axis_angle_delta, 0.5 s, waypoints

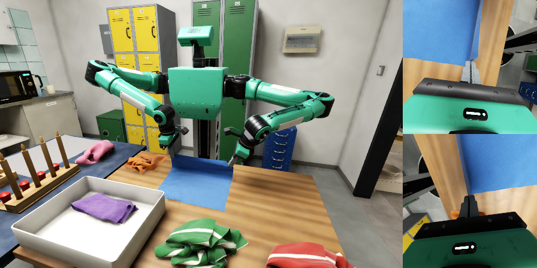R 466 -5 89, -16 6 -98, 99 0 -16, 2. L 471 268 88, -14 -43 -89, -99 1 15, 2. Base. Camera 1189 341 516, -89 -26 -38, -28 96 0

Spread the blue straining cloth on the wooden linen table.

right position: 4.2 0.1 -2.1; rotation: -0.04 1.00 0.04 13.3; gripper: 0.0
left position: 4.2 0.0 -2.0; rotation: -0.01 1.00 0.03 13.2; gripper: 0.0
